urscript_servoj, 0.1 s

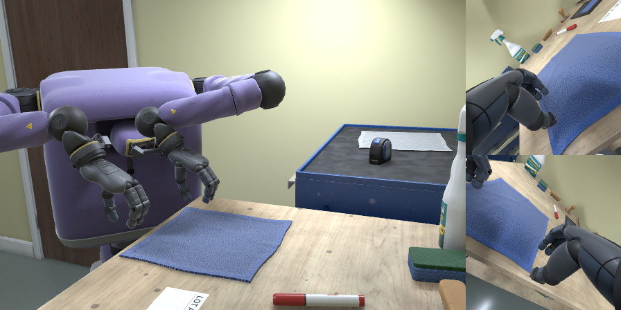R joints 95 33 -82 102 68 -63 33, 558 -68 76, 2 1 -100, 78 63 2, 38, tips 17 14 105, 26 67 106, 7 67 106. L joints 107 17 -102 120 67 -116 140, 452 108 56, 8 13 -99, -73 -66 -14, 37, tips 17 -14 105, 26 -67 106, 7 -67 106. Torso joints 284. Camera 1356 -149 390, -90 35 -25, 36 93 -3
servoj([1.6544, 0.5779, -1.4349, 1.7796, 1.1895, -1.1030, 0.5780]) # right
rq_move(139) # right
set_thumb([0.017, 0.014, 0.105]) # right
set_index([0.026, 0.067, 0.106]) # right
set_middle([0.007, 0.067, 0.106]) # right
servoj([1.8738, 0.2889, -1.7741, 2.0891, 1.1711, -2.0190, 2.4473]) # left
rq_move(139) # left
set_thumb([0.017, -0.014, 0.105]) # left
set_index([0.026, -0.067, 0.106]) # left
set_middle([0.007, -0.067, 0.106]) # left
set_torso([0.284])

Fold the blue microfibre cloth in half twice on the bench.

servoj([1.6054, 0.5914, -1.4475, 1.7627, 1.2035, -1.0235, 0.4620]) # right
rq_move(138) # right
set_thumb([0.017, 0.013, 0.105]) # right
servoj([1.9201, 0.1707, -1.8103, 2.0377, 1.4007, -2.0148, 2.5419]) # left
rq_move(138) # left
set_thumb([0.017, -0.013, 0.105]) # left
